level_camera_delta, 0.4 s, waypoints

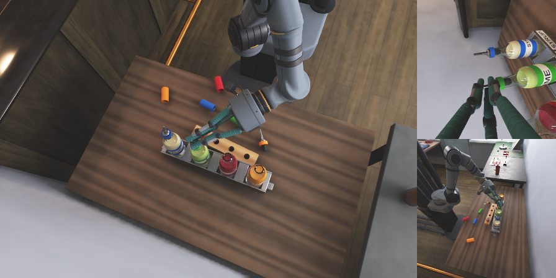R -103 730 224, -88 26 -40, -6 77 63, 12. Camera 984, -8 95 30, 100 8 0

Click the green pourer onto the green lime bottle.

R500504500500500501515
